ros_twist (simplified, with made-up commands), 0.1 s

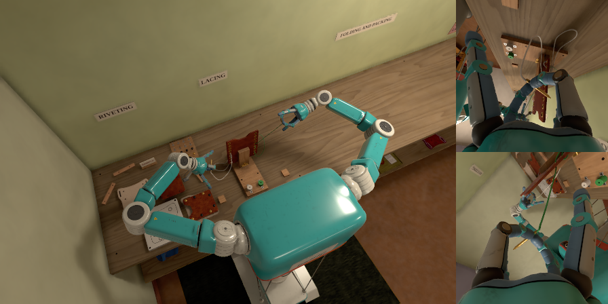R 441 -180 322, 0 95 -30, -100 -2 -7, 0, tips 0 -6 112, 80 0 120, 0 6 112, -80 0 120. L 416 196 200, -1 -61 -79, 53 67 -52, 0, tips 0 6 110, 88 0 116, 0 -7 111, -85 0 117. Base. Camera -244 330 1379, 51 -17 -84, -40 -92 -5

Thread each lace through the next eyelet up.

right_twist: {linear: {x: 0.009, y: -0.071, z: 0.176}, angular: {x: -0.02, y: 1.13, z: -0.39}}
right_gripper: {position: 0.000}
right_thumb: {thumb_x: 0.000, thumb_y: 0.000, thumb_z: 0.000}
right_index: {index_x: 0.000, index_y: 0.000, index_z: 0.000}
right_middle: {middle_x: 0.000, middle_y: 0.000, middle_z: 0.000}
right_ring: {ring_x: 0.000, ring_y: 0.000, ring_z: 0.000}
left_twist: {linear: {x: 0.051, y: 0.029, z: 0.250}, angular: {x: -0.87, y: -0.42, z: -0.40}}
left_gripper: {position: 0.000}
left_thumb: {thumb_x: 0.000, thumb_y: 0.000, thumb_z: 0.000}
left_index: {index_x: 0.000, index_y: 0.000, index_z: 0.000}
left_middle: {middle_x: 0.000, middle_y: 0.000, middle_z: 0.000}
left_ring: {ring_x: 0.000, ring_y: 0.000, ring_z: 0.000}
cmd_vel: {linear: {x: 0.000, y: 0.000}, angular: {z: 0.00}}
